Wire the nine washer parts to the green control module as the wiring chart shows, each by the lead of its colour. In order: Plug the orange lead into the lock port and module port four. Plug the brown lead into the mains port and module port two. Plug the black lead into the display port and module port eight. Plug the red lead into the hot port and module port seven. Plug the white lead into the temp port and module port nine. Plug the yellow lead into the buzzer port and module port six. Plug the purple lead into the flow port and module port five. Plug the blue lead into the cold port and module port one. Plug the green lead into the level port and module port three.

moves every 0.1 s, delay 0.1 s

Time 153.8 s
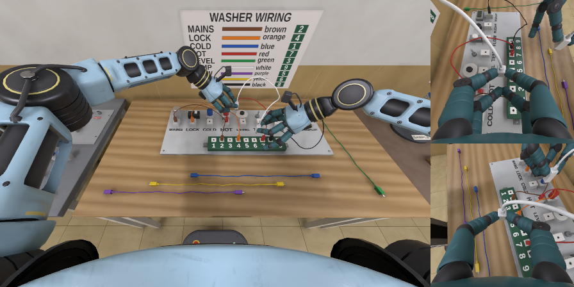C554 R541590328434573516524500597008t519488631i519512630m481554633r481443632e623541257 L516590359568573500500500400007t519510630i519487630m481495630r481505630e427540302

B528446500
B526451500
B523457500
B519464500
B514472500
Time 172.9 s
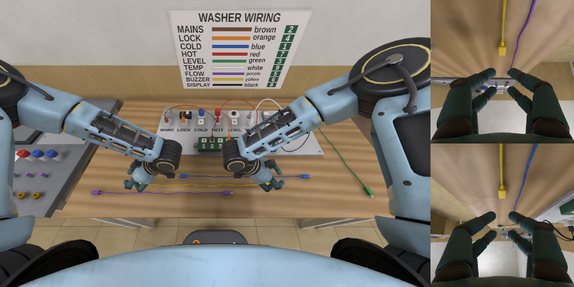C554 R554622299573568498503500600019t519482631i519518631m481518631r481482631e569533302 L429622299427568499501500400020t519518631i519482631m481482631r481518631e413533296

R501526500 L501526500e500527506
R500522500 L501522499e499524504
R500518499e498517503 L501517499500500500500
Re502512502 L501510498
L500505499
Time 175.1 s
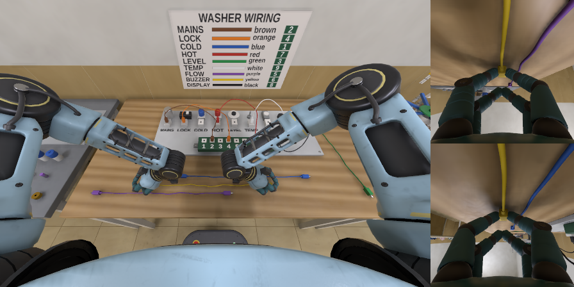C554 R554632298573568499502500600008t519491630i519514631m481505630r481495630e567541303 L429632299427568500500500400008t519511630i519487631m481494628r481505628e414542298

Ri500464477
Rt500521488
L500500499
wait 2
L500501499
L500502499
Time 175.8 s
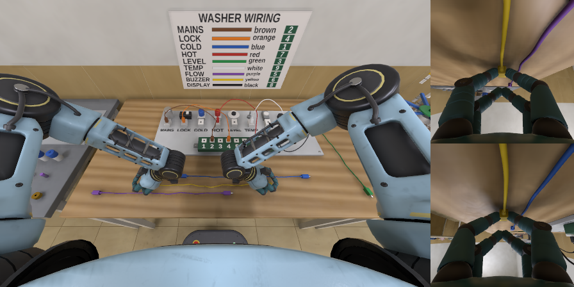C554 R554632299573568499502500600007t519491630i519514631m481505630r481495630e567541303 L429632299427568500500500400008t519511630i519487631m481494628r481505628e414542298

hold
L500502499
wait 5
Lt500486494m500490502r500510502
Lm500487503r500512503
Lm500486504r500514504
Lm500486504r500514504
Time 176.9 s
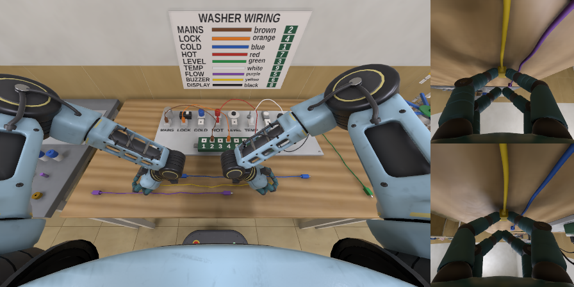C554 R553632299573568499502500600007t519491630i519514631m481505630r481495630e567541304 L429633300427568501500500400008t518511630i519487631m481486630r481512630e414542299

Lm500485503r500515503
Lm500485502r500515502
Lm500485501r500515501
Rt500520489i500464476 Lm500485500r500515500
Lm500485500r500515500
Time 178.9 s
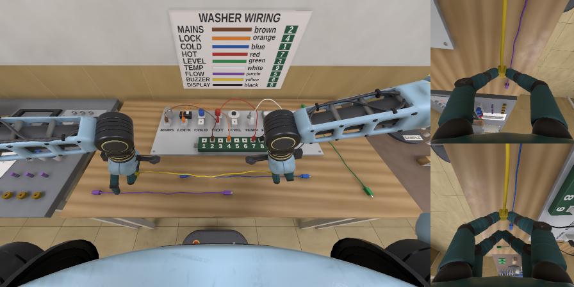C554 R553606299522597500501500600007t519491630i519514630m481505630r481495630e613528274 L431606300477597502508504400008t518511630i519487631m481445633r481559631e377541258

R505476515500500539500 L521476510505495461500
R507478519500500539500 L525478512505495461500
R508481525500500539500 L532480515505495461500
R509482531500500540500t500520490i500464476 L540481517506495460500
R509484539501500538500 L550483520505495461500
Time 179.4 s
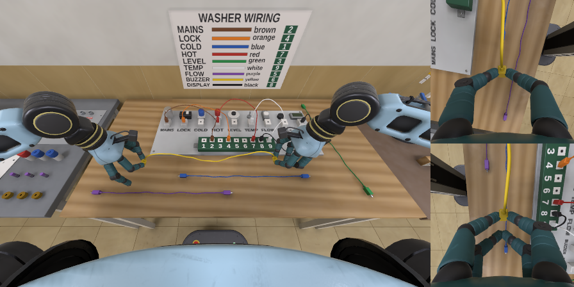C554 R553596307465594499500501600007t519491630i519514630m481505630r481495630e626544251 L442597304534594509518503402008t518511630i519487631m481445633r481559631e373550242

R510486547501501535500 L558485522505495465500
R514490555501501524500 L563489525503496475500
R518493560e488486537 L566493526e515468557
R518496561e482483544 L568496526e525460569
R517498560 L568498525e536459570
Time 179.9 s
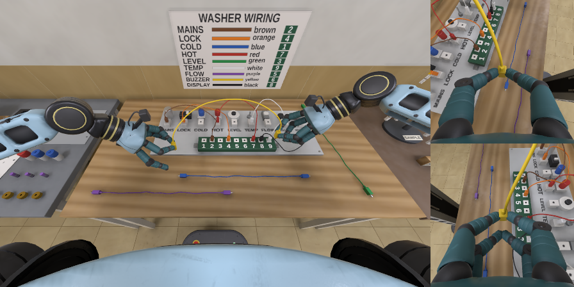C554 R559590329432573499499501600007t519490630i519514630m481505630r481495630e623542261 L469591315565575515523499403008t518511630i519487631m481445633r481559631e377540260

R514499557 L566499522e542466564
R511499552e474500543 L562499519e545474556
R507499544 L553499515e541481544
R504500534 L543499512e535487533
R501500520 L527499507e523493520
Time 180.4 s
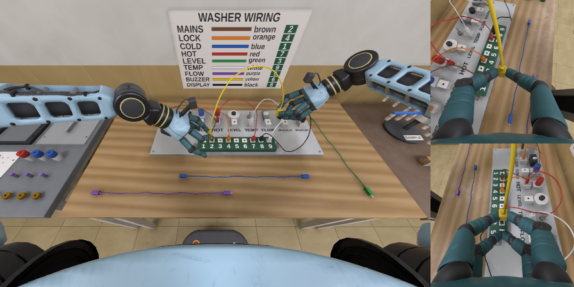C554 R564590352431573499499501600007t519490630i519514630m481505630r481495630e612541278 L495591324565574515524499403008t518511630i519487631m481445633r481559631e395528282

R500500509 Le512497510
hold
L500500498501500499500
R498499498501500500500
hold
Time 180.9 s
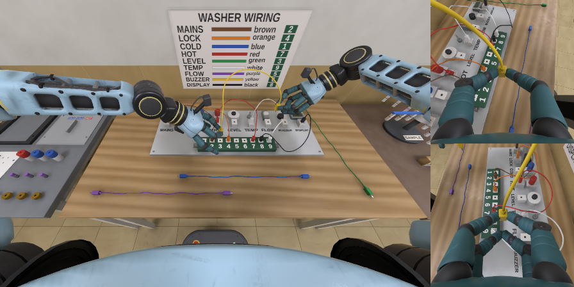C554 R565590356432573500500500600007t519490630i519514630m481505630r481495630e611541280 L500591325566573516524500403008t518511630i519487631m481445633r481559631e398528284

hold
hold
R500499499
hold
L498499499
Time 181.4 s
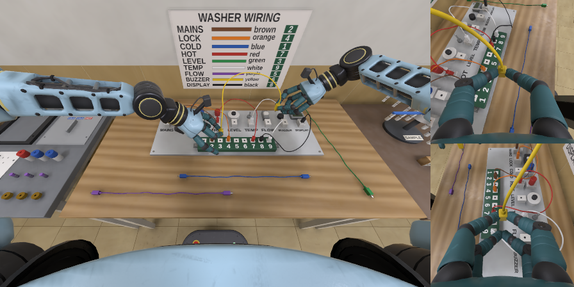C554 R565590356432573500500500600007t519490630i519514630m481505630r481495630e611541280 L500591325566573516524500403008t518511630i519487631m481445633r481559631e398528284

Ri500464475
hold
L499500499
hold
hold
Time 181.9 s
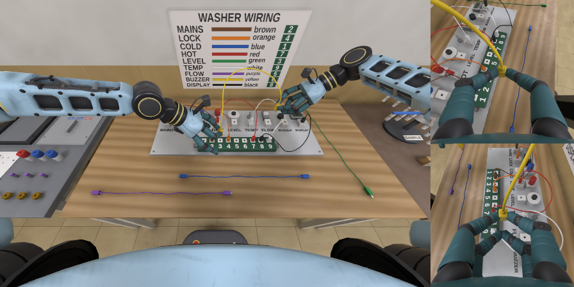C554 R565590356432573500500500600007t519490630i519513630m481505630r481495630e611541280 L500591325566573516524500403008t518511630i519487631m481445633r481559631e397528284

hold
hold
B501499500
B506492500
B514480500
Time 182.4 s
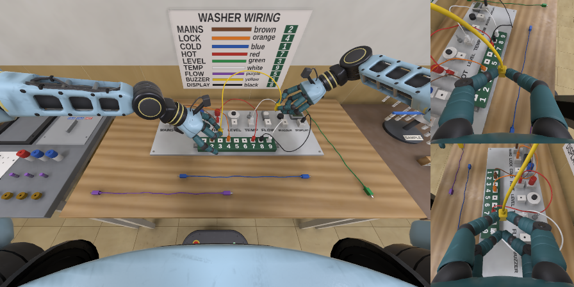C554 R565590356432573500500500600007t519490630i519513630m481505630r481495630e612541281 L500591325566573516524500403008t518511630i519487631m481445633r481559631e399528285

B522468500
B528460500
B531457500
B530458500
B526465500
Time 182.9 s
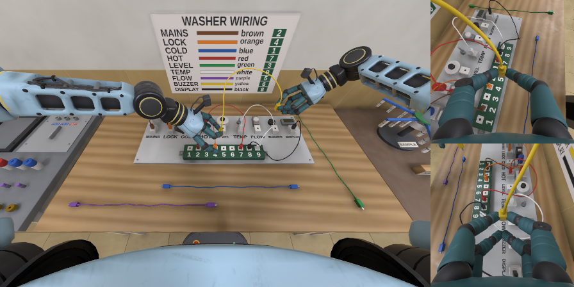C554 R564590356431573500500500600007t519490630i519513630m481505630r481495630e612541281 L500591325566573516524500403008t518511630i519487631m481445633r481559631e399528285

B518475500
B509487500
hold
hold
hold
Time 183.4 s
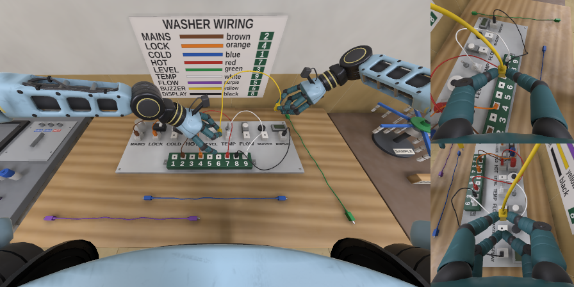C554 R564590355432573500500500600007t519490630i519513630m481505630r481495630e611541279 L499591325566573516524500403008t518511630i519487631m481445633r481559631e396528283

hold
R502502501
hold
hold
hold
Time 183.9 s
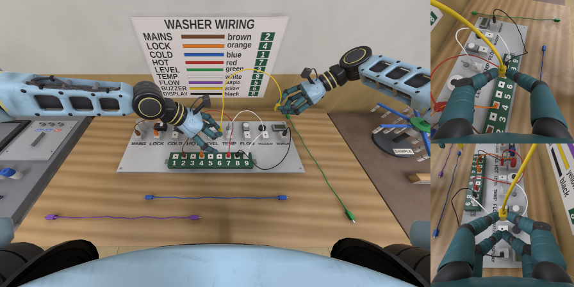C554 R564590356431573500500500600007t519490630i519513630m481505630r481495630e611541279 L500591325566573516524500403008t518511630i519487631m481445633r481559631e397528284

hold
hold
R500512499 L500511499501500500500
R500525498e500516502 L500524500501500499500
R500541497499501501500e499521504 L499540500502500499500
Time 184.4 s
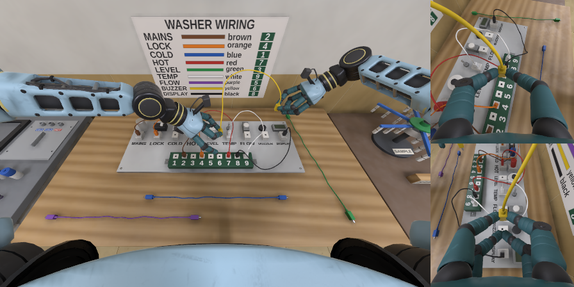C554 R565592356432573500500500600007t519490630i519513630m481505630r481495630e611543280 L500593325566573516524500403008t518511630i519487631m481445633r481559631e398529285

R501550498 L499548500502500499500
R500547498 L499545499e506522512
R500538498 L499536498
R499522498 L499522498
R499510498
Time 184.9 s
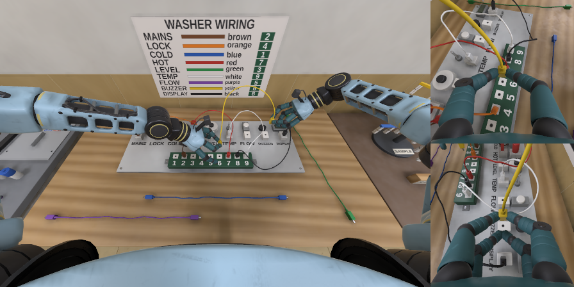C554 R565611355431572500500501600007t519490630i519513630m481505630r481495630e610551281 L500610325567572517523501403008t518511630i519487631m481445633r481559631e400536289

hold
hold
R500499499
hold
hold
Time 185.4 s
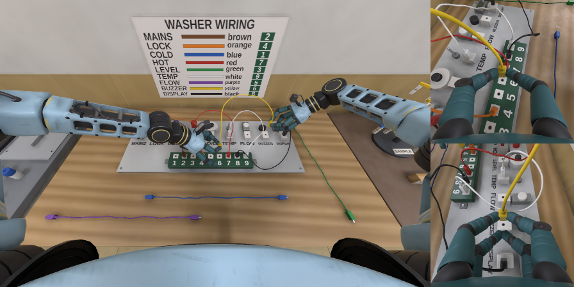C554 R565612355431572500500501600007t519490630i519513630m481505630r481495630e610551282 L500612326567572517524502403008t518511630i519487631m481445633r481559631e400536289

hold
hold
R498498499
hold
hold
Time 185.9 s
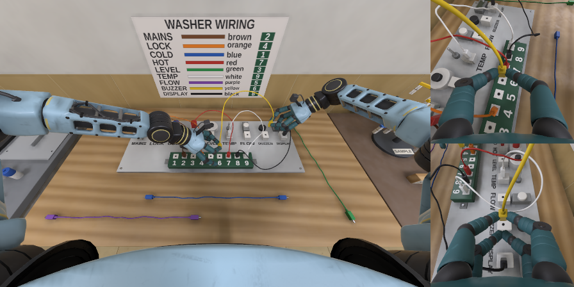C554 R565612355431572500501501600007t519490630i519513630m481505630r481495630e610551282 L500612326567572518524502403008t518511630i519487631m481445633r481559631e400536289

hold
hold
hold
hold
hold
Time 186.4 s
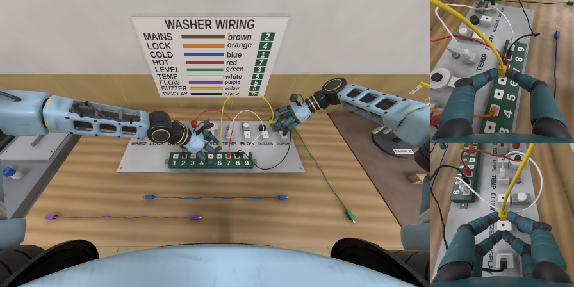C554 R565612355431572500501501600007t519490630i519513630m481505630r481495630e610551282 L500612326567572518524502403008t518511630i519487631m481445633r481559631e400536289

hold
R500509498 L500509499e499510502
R501518498 L500518499500500499500e501520504
R501526499 L500526499e501522505
R501527499e494521505 L500527499
R500523499 L500523499
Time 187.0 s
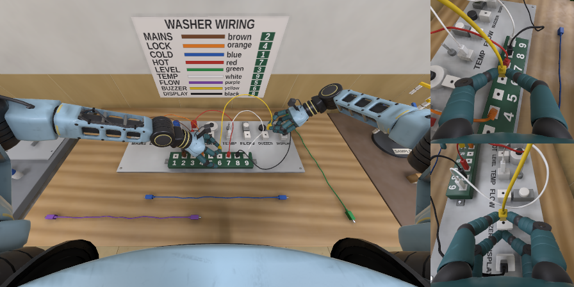C554 R565620355431572500500501600007t519490630i519513630m481505630r481495630e609555283 L500619326568572517523501403008t518511630i519487631m481445633r481559631e401543291

R500518498t500524487i500466479 L500518499e502515503
R500512498 L500513498e500516501
R499509499 L499510498e499514500
R499507499 L499507499e499509500
R499505499 L499506499
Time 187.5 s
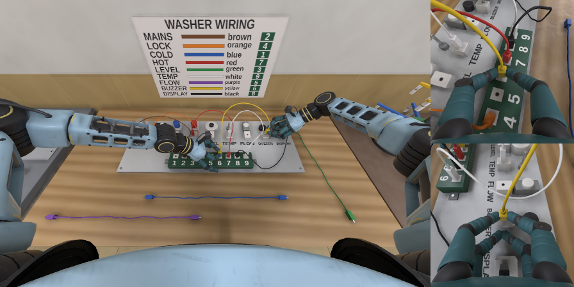C554 R565626355431572500501501600007t519490630i519514630m481505630r481495630e608559283 L500625326568572517523501403008t518511630i519487631m481445633r481559631e401548291

R499506498 L500506499
R499507499 L501507499
R499508499 L501508499
R498509499 L501510499
R498511498499500499500 L500511499
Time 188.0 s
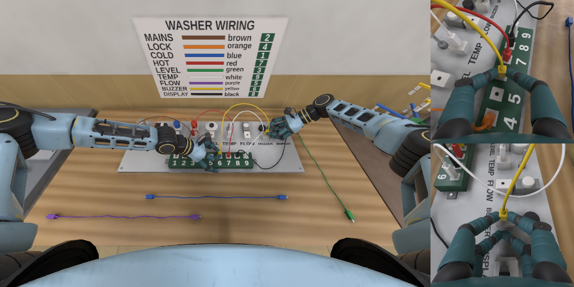C554 R565627356430572501501500600007t519490630i519514630m481505630r481495630e607560285 L500627326568571518524502403008t519511630i519488631m481445633r481559631e401550292

R499512498 L501512499
R499511499 L501510500
hold
R499505499 L500505499
R500502499e501504498 L500502499
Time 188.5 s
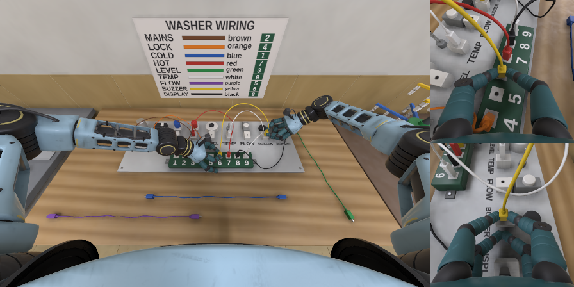C554 R565628356430571501501500600007t519491630i519514630m481505630r481495630e606561285 L500628327569571518524502403008t519511630i519487631m481444633r481559631e402551293

R500501499
L500502499
L500502499499500501500
hold
hold
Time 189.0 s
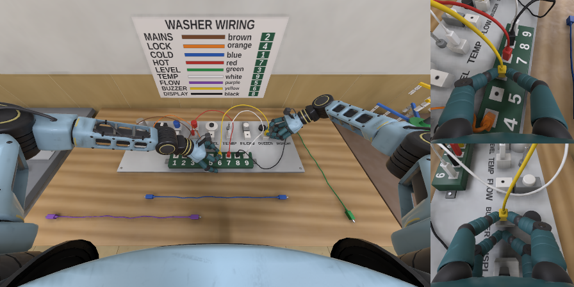C554 R565628356431572500501501600007t519490630i519514630m481505630r481495630e607561284 L500627326568571517524501403008t519511630i519488631m481444633r481559631e401550292

hold
R500500498500500500500t500520489i500468482m500472480r500528480 L500501499t500523501i500483500m500518497r500482500
R500499498t500510495i500481491m500487491r500513491 L500499499500500500500t500548498i500450497m500510497r500492500
R500498498t500497500i500498499m500506499r500494499 L500498498t500553496i500444494m500508497
R500497498t500492501i500504501m500513501r500487501 L500495499t500524498i500468498m500500498
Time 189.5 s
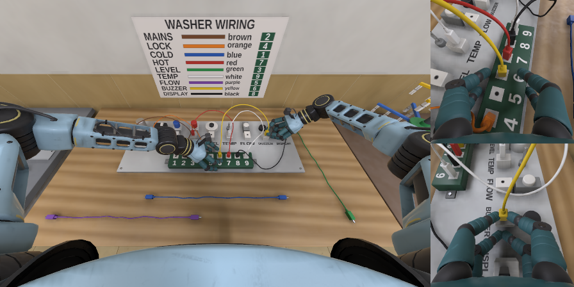C554 R565627355431572500501501600009t519489630i519514630m481506629r481494629e607561283 L500627326568571517524501403085t519552630i519452631m481456631r481550631e401550291

R500492498500500497500t500492501i500504501 L500491499500501503500t500500501i500496500m500496500
R500486498500500492500i500504501 L499486499499502507500t500491503i500508503m500494501
R503477499501500484500t500498500i500502500 L496479499498504516500
R505471499500499477500i500501500 L493473500497507523500e520465509
R508467499500499471500i500500499 L490468500496509530500i500502500
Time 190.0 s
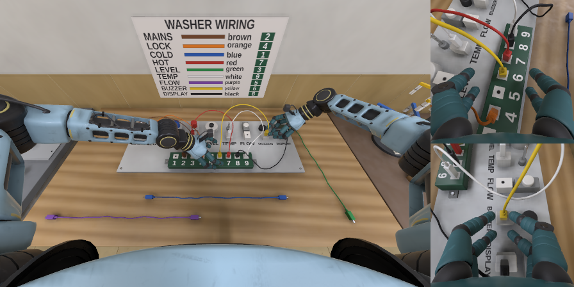C554 R566621355443582500501500600021t519482631i519519631m481517631r481482631e610555282 L499621326557581513519503402087t519551631i519448631m481450631r481551631e404542293

R511466499500500467500i500499500 L488466501495510533500t500499500m500499500
R513465499500500465500e491463507 L486464500495510535500
R515463499500500466500 L484462500495510535500
R520457498500500470500 L479457500496509530500
R524451496500500476500 L476451500496507524500
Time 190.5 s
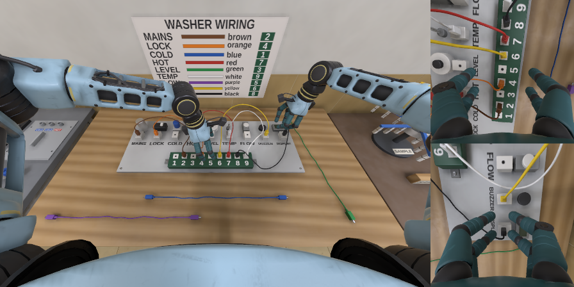C554 R574606355487599500501500600020t519482631i519518631m481518631r481482631e607540283 L491606326514599502503502400085t519551631i519449631m481449631r481551631e417527296

R521446489500500485500 L477447499498504515500e505474490
R515446481 L483446498e498476488
R508450474 L489450499e497481489
R504457473 L495457499e499486492
R501472480 L498472499499500501500
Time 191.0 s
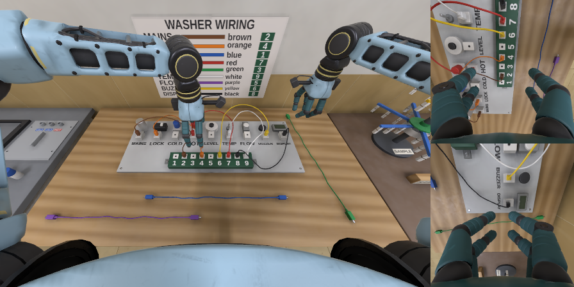C554 R580585348500600501501499600020t519482631i519518631m481518631r481482631e611532277 L485585327501600501500501400085t519551631i519449631m481449631r481551631e417517291

hold
hold
hold
hold
hold
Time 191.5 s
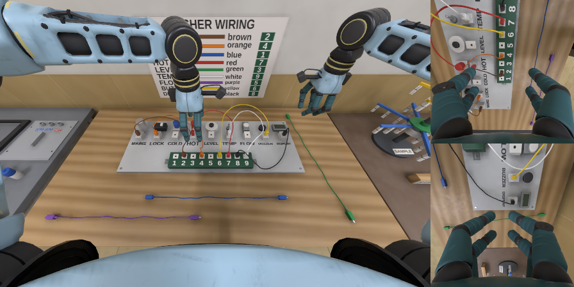C554 R581582345500600500501500600020t519482631i519518631m481518631r481482631e612531275 L485581327500600500500500400085t519551631i519449631m481449631r481551631e417516290

hold
hold
B497505500
B493515500
B488526500
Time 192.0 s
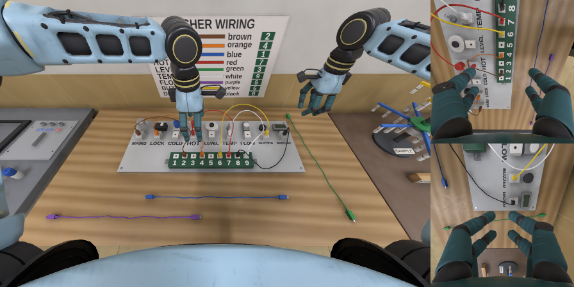C554 R580582345499600500501500600020t519482631i519518631m481518631r481482631e610531274 L484581326500600500500500400085t519551631i519449631m481449631r481551631e415516290

B483535500
B479543500
B475549500
B473554501
B472557501
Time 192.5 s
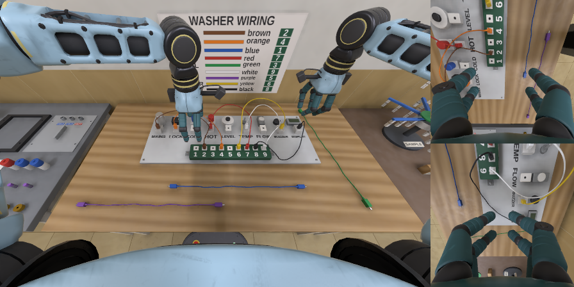C554 R580582345500600500501500600020t519482631i519518631m481518631r481482631e612531275 L484581326500600500500500400085t519551631i519449631m481449631r481551631e417516290

B472558500
B473557500
B474553500
B476548500
B480541500
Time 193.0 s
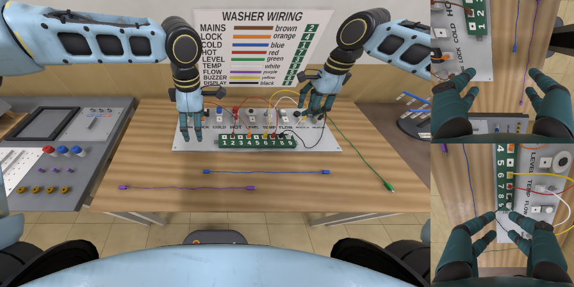C554 R581581345500600500501500600020t519482631i519518631m481518631r481482631e613531276 L485581327500600500500500400085t519551631i519449631m481449631r481551631e418516291

B484533500
B489523501
B494513500
hold
hold
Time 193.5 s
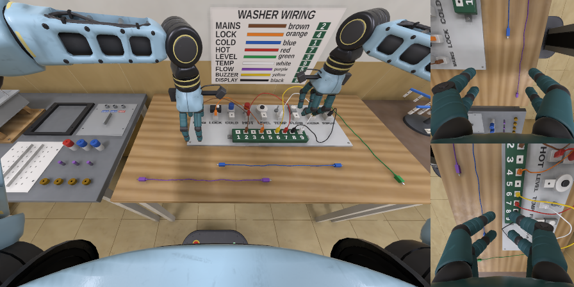C554 R581581346500600500501500600020t519482631i519518631m481518631r481482631e613531276 L485581327500600500500500400085t519551631i519449631m481449631r481551631e419516291

hold
hold
hold
hold
hold
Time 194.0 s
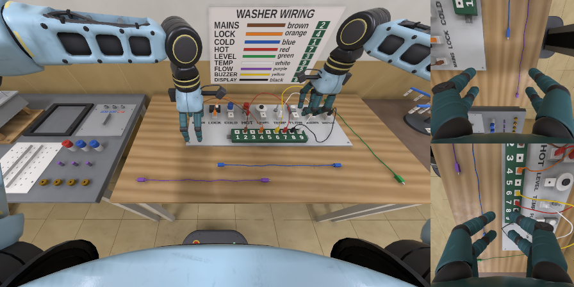C554 R581581345500600500501500600020t519482631i519518631m481518631r481482631e612531275 L485581327500600500500500400085t519551631i519449631m481449631r481551631e418516291

hold
R493499489500500498500 L488499495500500502500t500496500i500505500m500505500r500495500
R485499477500500494500 L474499489500500504500t500489500i500512500m500512500r500488500
R475499463500500489500 L458499483500500508500t500489500i500512500m500512500r500488500
R468500454500500484500 L447500478500500512500t500489500i500512500m500512500r500488500e474495481
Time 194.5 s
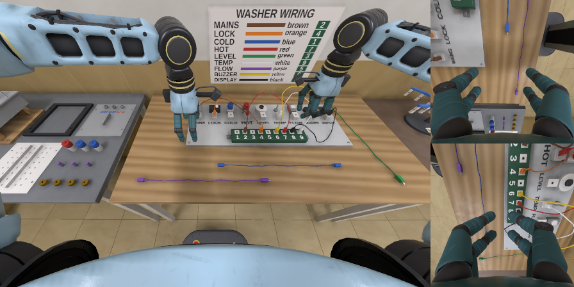C554 R576582339506600500501500600020t519482631i519518631m481518631r481482631e613531273 L477581324496600500500500400068t519542631i519458631m481458631r481542631e412516288

R463502449500500478500 L439502475500500518500t500489500i500512500m500512500r500488500e476493480
R462505447499500474500 L434504474500500523500t500488500i500512500m500512500r500488500e479493480
R463509449499501470500 L432507473499500529500t500488500i500512500m500512500r500488500e487493485
R465514452499501468500e452476535 L433512473499499533500t500488500i500512500m500512500r500488500e495493491
R468524457499501468500e438475539 L437523474499499536500t500497500i500503500m500502500r500497500e506496502
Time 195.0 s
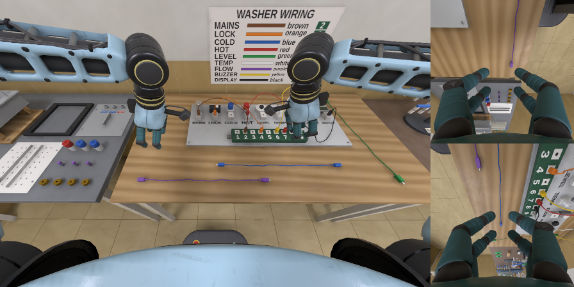C554 R562584318543590500501499600020t519482631i519518631m481518631r481482631e604523281 L449584314463593500500500400033t519524631i519475631m481475631r481525631e404513280

R471535462499500470500e430485541 L443535476500500536500t500492498i500512497m500512497r500488497
R477549469499500474500e431504541 L454550480500500532500t500496500i500505500m500505500r500495500
R482558475499500480500e438523538 L465559484500500525500t500492498i500511497m500511497r500489497
R488561482500500489500e454531529 L476562488500500515500t500484494i500522491m500522491r500478491
R492558487 L484559491t500496499i500505499m500505499r500495499e507540525
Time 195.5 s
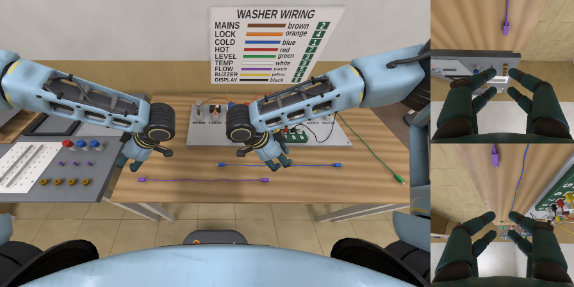C554 R553605306573568499501500600020t519482631i519518631m481518631r481482631e577526298 L430604306428570500500500400007t519512629i519489628m481489628r481511628e412518289

R495549490 L490550494t500506502i500493503m500493503r500507503e498540518
R497537493500500501500 L494540495e495537512
R499523496 L496525497e498525507
R500511498 L499512498
hold
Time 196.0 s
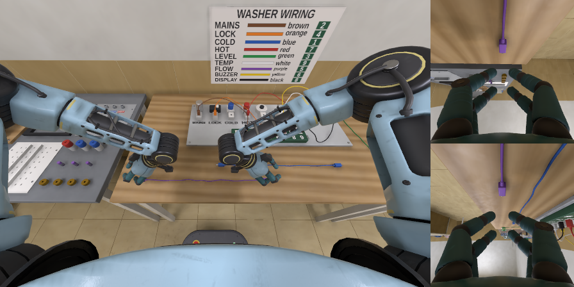C554 R551620303574568499501500600020t519482631i519518631m481518631r481482631e571534302 L426620304427568500500500400019t519518631i519483631m481483631r481517631e411531294

hold
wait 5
R501500499 L501499499
hold
hold
R500509500 L501508499500500501500
